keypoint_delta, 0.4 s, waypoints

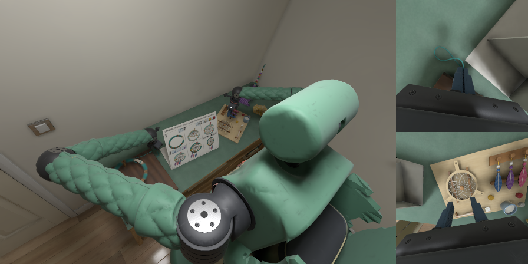R 412 959 1028, 0 100 0, 48 0 88, 40. L -122 1076 718, 14 96 25, 87 -1 -49, 2. Base. Camera 1130, 12 76 64, 99 -16 0

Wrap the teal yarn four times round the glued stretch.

R500499499 L497508494522489521516488528 B500500500
